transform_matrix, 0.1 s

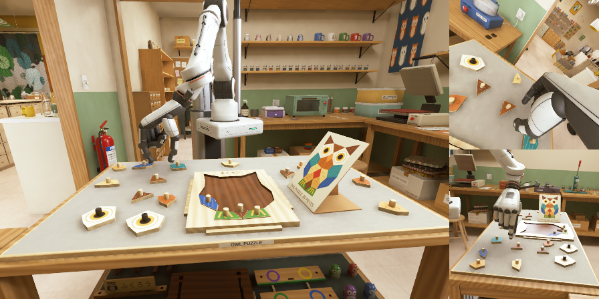R 422 -440 906, 0 0 -100, -44 -90 0, 26, tips 21 34 177, 21 100 179, 9 61 105, -14 57 93, -31 55 84. Base. Camera 1107 -564 1119, -85 45 -27, 48 88 -1
matrix: 0.896 -0.445 0.004 0.422 -0.445 -0.896 0.003 -0.440 0.003 -0.004 -1.000 0.906; gripper: 0.026; thumb: 0.021 0.034 0.177; index: 0.021 0.100 0.179; middle: 0.009 0.061 0.105; ring: -0.014 0.057 0.093; little: -0.031 0.055 0.084
base: 0.000 0.000 0.000

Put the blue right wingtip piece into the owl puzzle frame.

matrix: 0.883 -0.470 -0.004 0.367 -0.470 -0.883 -0.001 -0.454 -0.004 0.003 -1.000 0.905; index: 0.021 0.100 0.178; little: -0.030 0.056 0.084
